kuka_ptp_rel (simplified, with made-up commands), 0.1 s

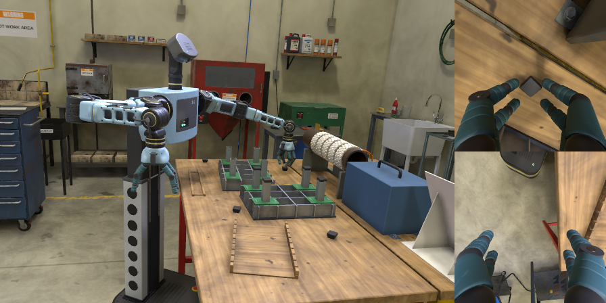R joints 79 118 -77 120 96 -91 -22, 274 -508 213, 0 0 -100, 91 41 0, 112, tips 19 -64 131, 19 64 131, -19 64 131, -19 -64 131. L joints 60 66 -71 52 -94 76 -43, 470 578 46, 0 0 -100, 88 -47 0, 33, tips 19 25 131, 19 -24 131, -19 -25 131, -19 25 131. Torso joints 773. Base. Camera 854 -1419 619, -34 91 -25, 93 37 6

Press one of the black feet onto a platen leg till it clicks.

L: PTP_REL {A1 -0.68, A2 -0.46, A3 0.02, A4 -0.74, A5 0.28, A6 -0.91, A7 -0.43}
L: GRIP(25.8)
L: SET_thumb({thumb_x 0.0, thumb_y -2.0, thumb_z 0.0})
L: SET_index({index_x 0.0, index_y 2.0, index_z 0.0})
L: SET_middle({middle_x 0.0, middle_y 2.5, middle_z 0.0})
L: SET_ring({ring_x 0.0, ring_y -2.6, ring_z 0.0})
